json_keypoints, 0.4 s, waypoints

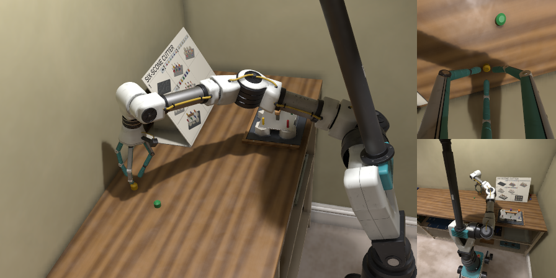R 820 60 48, 14 6 -99, 70 70 14, 32, tips 0 -23 200, 20 11 200, -19 11 199. Base. Camera 152 1132 1074, 28 -76 -59, -95 -30 -7
{"arm": {"points": [802.3, 52.8, 167.0, 801.3, 41.6, 44.7, 837.8, 78.1, 52.1], "thumb": [0.0, -22.6, 199.8], "index": [19.6, 11.1, 199.6], "middle": [-19.3, 11.1, 199.4]}, "base": [0.0, 0.0, 0.000]}

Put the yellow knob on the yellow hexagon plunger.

{"arm": {"points": [800.1, 55.6, 140.8, 799.7, 44.5, 18.6, 835.9, 80.7, 26.1], "middle": [-19.1, 10.9, 199.3]}, "base": [0.2, 0.0, 0.001]}
